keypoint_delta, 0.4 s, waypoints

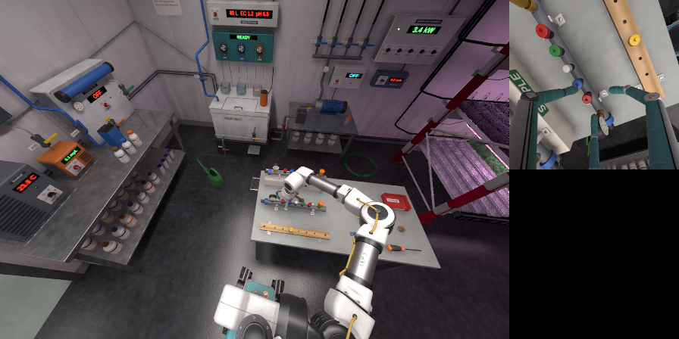R 189 996 491, 0 99 12, -93 5 -36, 70, tips 0 -43 199, 35 20 200, -34 20 200. Base. Camera 1114, 0 80 60, 100 0 0

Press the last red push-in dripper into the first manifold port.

R504469405501465578493487582t500501500i502501500m498501500 B500500500
